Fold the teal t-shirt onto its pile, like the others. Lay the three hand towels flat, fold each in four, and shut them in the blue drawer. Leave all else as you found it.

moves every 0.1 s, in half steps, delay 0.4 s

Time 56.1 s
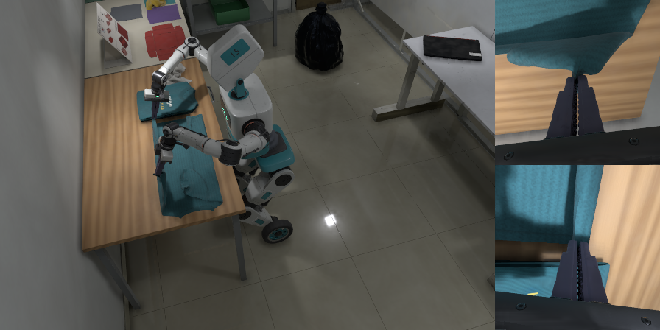C549 R352880674469595492409468476003e409813745 L382858550459591489526500403004e473794518

R523510505499500506500 L562522515502500489500
R523512505498502504500 L561528513504500488500e519506492
R522514507499500506500 L559536514504500488500e519508492
R521516505499500506500 L558542513504500488500e513512491
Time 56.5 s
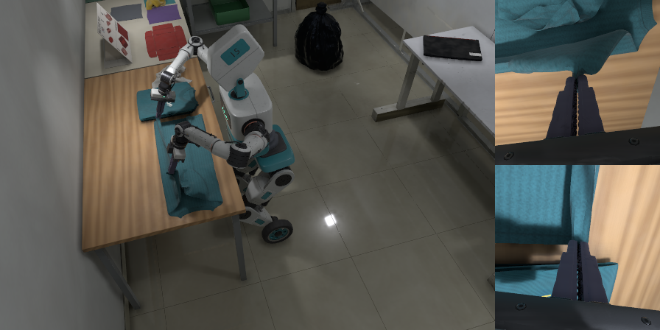C549 R358882676462592490411460476003e414816751 L398860554464593491526501403004e482795514

R521516505499500506500 L555542512504500488500
R521514505499500506500 L550542511504500488500
R518516504498500504500 L547544511504500488500
R517514503 L541544510502500489500e498528487
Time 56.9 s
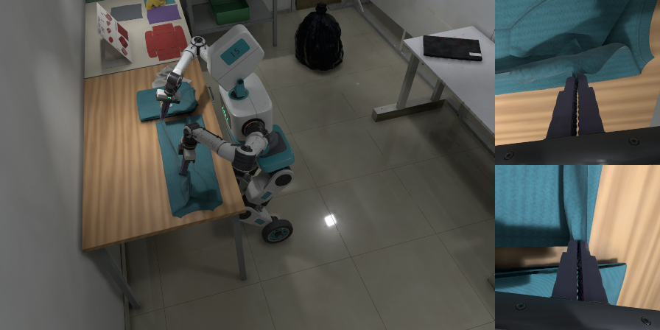C549 R362884677458590489413457477003e417818754 L409866557470595492526500403004e485796513

R516514501 L536542509501500492500e497532485
R514514502 L532542507501500494500e499526488
R512514504 L531542505501500494500e500516493
R514514502 L529544506503500493500e497522492
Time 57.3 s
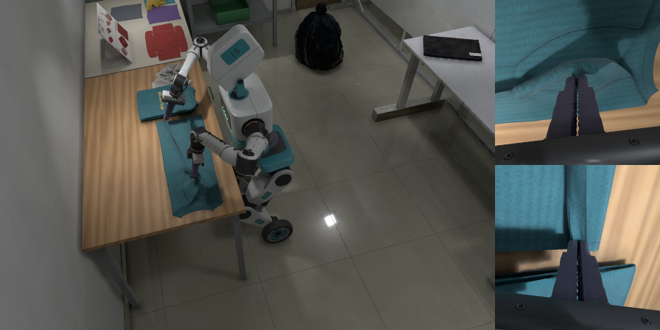C549 R366887678455588488414453478003e420821757 L421876560479598495526500403004e487800510

R511512502 L523542505503502493500e493530490
R506506501 L512526504e494522495
hold
R500500500 L500500500
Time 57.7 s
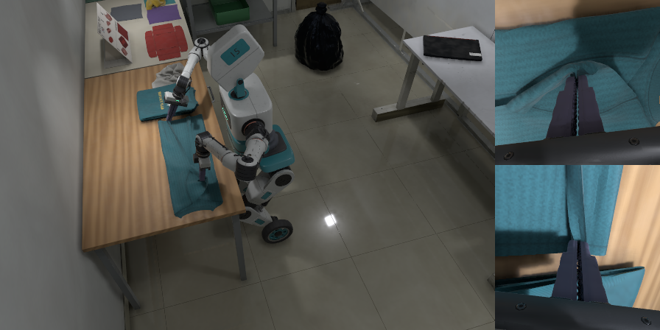C549 R370890678455588488414453478003e421823758 L428885561484599496526500403004e487805508

R500500500
hold
hold
R501500502500500503500
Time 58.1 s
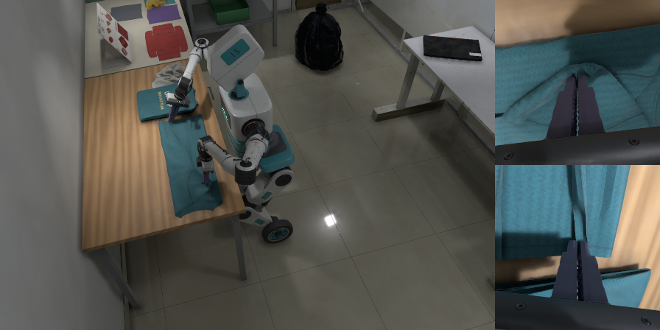C549 R371892679455588488414453478003e421824758 L431891562486599497525500403004e486810506

hold
R500502500500500500500
R500502500
R500500500
hold
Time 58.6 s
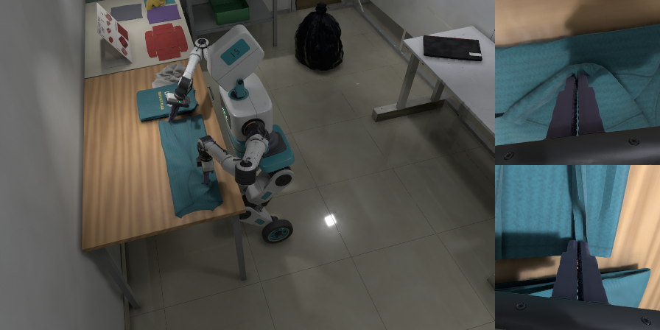C549 R371892679454588488415453478003e422824759 L431891562486599497525500403004e486810506

L489484498498500501500
L468458493499500506500
L454440491499500508500
L450438489497500510500
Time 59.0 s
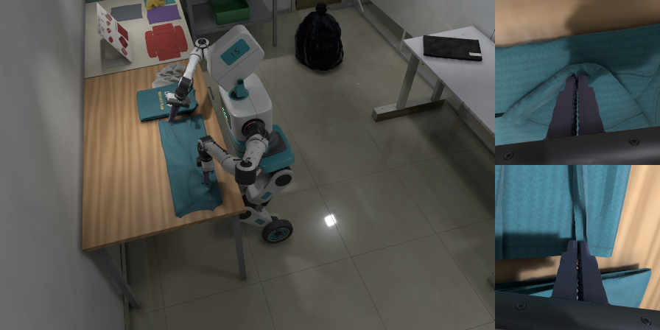C549 R371892679454588488415453478003e422824759 L431891562486599497525500403004e486810506

L447442488496500508500
L446446487496498508500
L445450488497500510500e489476513
L444452486498500511500e491478511
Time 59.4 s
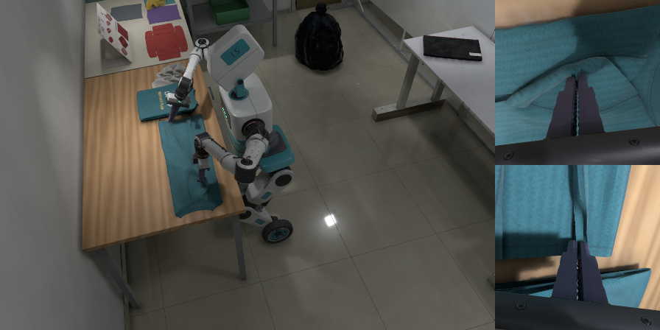C549 R371892679454588488415453478003e422824759 L425883561483598496525500403004e486807507

L442452484496500512500e488482511
L441452486496500512500e486484512
L438454485496500512500e482486513
L438460485496500512500e482486513
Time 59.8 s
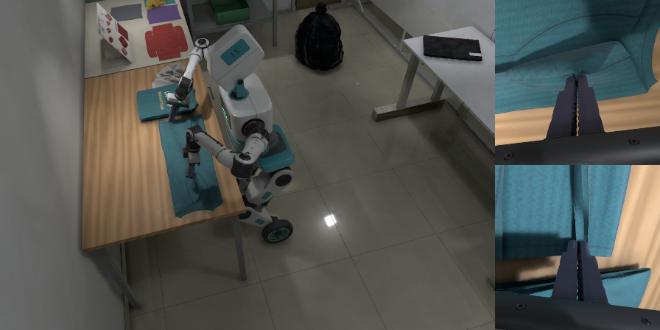C549 R371892679454588488415453478003e422824759 L414871558477597493526500403004e483802510

L438468485496500512500
L438478485498500511500
L435488485498500511500
L430494484495500513500
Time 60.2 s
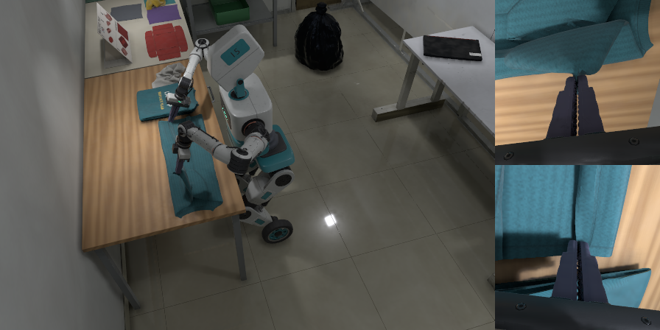C549 R371892679454588488415453478003e422824759 L401860555469595491526500403004e480798513

L432498484496500515500e477500509
L444500486496500515500e485500506
L470504492498500511500e496502501
L503508500499500506500
